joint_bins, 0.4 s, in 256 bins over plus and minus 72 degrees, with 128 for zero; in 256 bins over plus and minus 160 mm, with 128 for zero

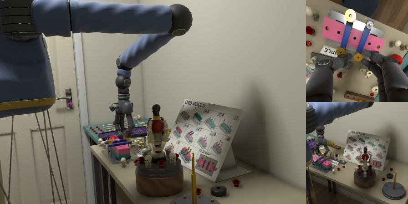R joints 90 8 -114 116 -66 -10 89, 514 104 104, -2 3 -100, -28 96 3, 25, tips 0 -24 176, 15 24 178, -15 23 178. Torso joints 838. Base. Camera 53 -1442 505, 37 92 -15, 92 -38 -5

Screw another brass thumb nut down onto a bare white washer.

134 124 121 127 136 134 55 45 128 127 128 128 128 128 128 128 128 128 128 128 128
